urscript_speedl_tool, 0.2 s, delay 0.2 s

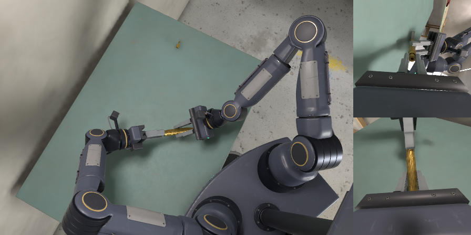R 8 1144 213, -81 56 -19, -23 0 97, 22. L -59 1113 198, 87 46 21, 43 -89 15, 15. Base. Camera 1212, 0 97 22, 100 0 0

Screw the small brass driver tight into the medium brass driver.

speedl(in_tool([0.000, 0.000, 0.000, 0.00, 0.00, 0.00]), a=5) # right
rq_move(255) # right
speedl(in_tool([0.001, 0.002, 0.005, 0.04, 0.00, 2.09]), a=5) # left
rq_move(254) # left
set_base([0.000, 0.000, 0.00])
